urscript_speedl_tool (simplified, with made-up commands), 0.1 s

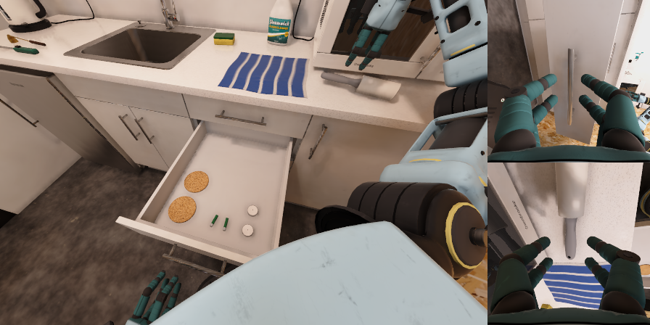R 329 191 519, 4 96 26, -48 25 -84, 52, tips 19 -34 131, 19 34 131, -19 34 131, -19 -34 131. L -197 534 -2, 26 31 92, 8 -95 30, 34, tips 18 25 131, 19 -25 131, -19 -25 131, -19 25 131. Camera 584, 0 81 59, 100 0 0

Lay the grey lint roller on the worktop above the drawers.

right: speedl(in_tool([0.000, 0.000, 0.000, 0.00, 0.00, 0.00]), a=5)
right: rq_move(136)
right: set_thumb([0.000, 0.000, 0.000])
right: set_index([0.000, 0.000, 0.000])
right: set_middle([0.000, 0.000, 0.000])
right: set_ring([0.000, 0.000, 0.000])
left: speedl(in_tool([0.000, 0.000, 0.000, 0.00, 0.00, 0.00]), a=5)
left: rq_move(178)
left: set_thumb([0.000, 0.000, 0.000])
left: set_index([0.000, 0.000, 0.000])
left: set_middle([0.000, 0.000, 0.000])
left: set_ring([0.000, 0.000, 0.000])
